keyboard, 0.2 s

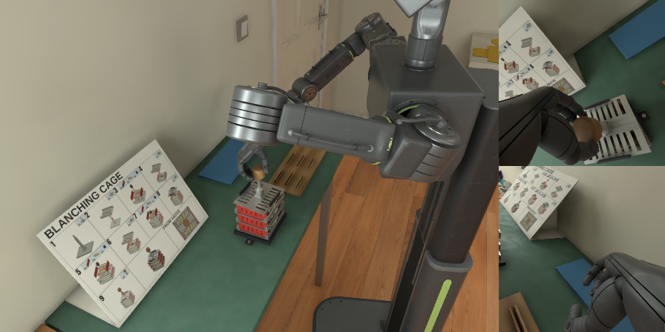R 46 723 1143, -12 93 -34, -99 -14 -3, 18, tips 14 18 90, 14 61 92, 5 37 62, -9 34 55, -18 33 50. L -8 644 848, 34 94 -8, 92 -35 -19, 30, tips 13 -19 104, 18 -63 105, 3 -60 105, -10 -57 102, -23 -58 92. Base. Camera 855, -3 59 81, 100 5 0

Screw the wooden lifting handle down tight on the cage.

R> x1 L> f1 e10 x15 thumb 0 -2 -1
